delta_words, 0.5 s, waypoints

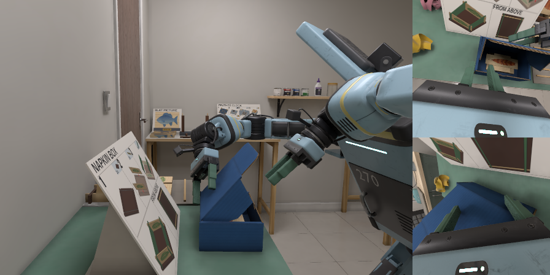R -3 288 825, 0 71 -70, -40 64 65, 100. L 162 200 693, -71 71 -1, 1 2 100, 28. Base. Camera 387, 0 15 99, 100 -1 0

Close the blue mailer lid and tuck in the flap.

R right 0 tipaway 0 L left 7 up 72 away 54 tipaway 1 ccw 1 tipright 19 open 32 B500500500
